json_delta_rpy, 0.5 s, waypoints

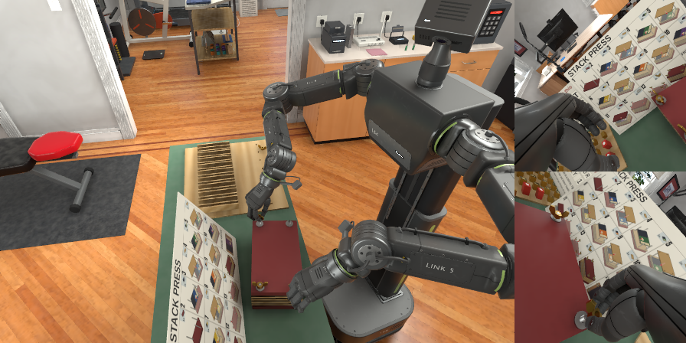R 530 -24 148, -1 -1 -100, 94 33 -1, 8, tips 13 28 104, 20 47 104, 6 49 105, -8 36 47, -18 35 43. L 541 305 266, 0 0 -100, -99 17 0, 34, tips 12 -16 104, 17 -62 106, 4 -62 105, -11 -63 102, -23 -65 92. Base. Camera 744 572 922, -24 -70 -68, -94 35 -2

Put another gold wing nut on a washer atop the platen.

{"right": {"position": {"x": 0.6, "y": 0.9, "z": -2.4}, "rotation": {"roll": 0.2, "pitch": -0.2, "yaw": 0.1}, "grip": 0.00, "thumb": {"thumb_x": -0.9, "thumb_y": 7.0, "thumb_z": -2.0}, "index": {"index_x": 0.1, "index_y": -1.1, "index_z": -0.1}, "middle": {"middle_x": -0.7, "middle_y": -6.3, "middle_z": -2.7}, "ring": {"ring_x": -0.1, "ring_y": -0.2, "ring_z": -0.2}, "little": {"little_x": 0.3, "little_y": 0.0, "little_z": 0.0}}, "left": {"position": {"x": 0.1, "y": 0.1, "z": 0.0}, "thumb": {"thumb_x": 0.0, "thumb_y": -0.1, "thumb_z": 0.0}, "index": {"index_x": 0.0, "index_y": -0.3, "index_z": 0.0}, "middle": {"middle_x": 0.0, "middle_y": -0.6, "middle_z": -0.1}, "ring": {"ring_x": 0.0, "ring_y": 0.1, "ring_z": 0.0}, "little": {"little_x": 0.1, "little_y": -1.1, "little_z": 0.2}}, "base": {"forward": 0.1, "left": 0.3, "turn_left": 0.0}}
